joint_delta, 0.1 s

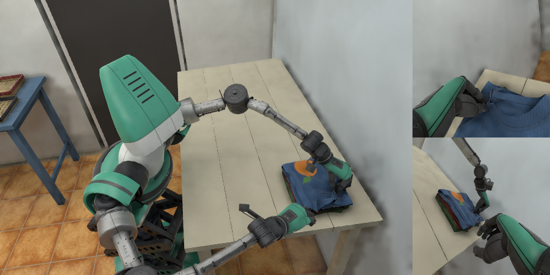R joints 106 51 -90 97 103 -30 -15, 634 -59 895, 23 33 -91, 54 74 40, 23, tips 15 28 124, 21 66 125, 4 66 125, -12 66 122, -27 68 109. L joints 122 24 -119 61 92 -41 32, 768 143 849, 7 -1 -100, -98 16 -7, 0, tips 15 -38 126, 22 -51 126, 4 -50 126, -13 -48 122, -28 -49 110. Torso joints 128. Base. Camera 606 -648 1751, -29 71 -65, 95 29 -11

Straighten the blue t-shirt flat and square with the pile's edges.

R500500500500500500500499t500500500i500500500m500500500r500501500l499500501 L501497503496502495497500t502478493i499511496m501506497r500500500l500500500 B500500500
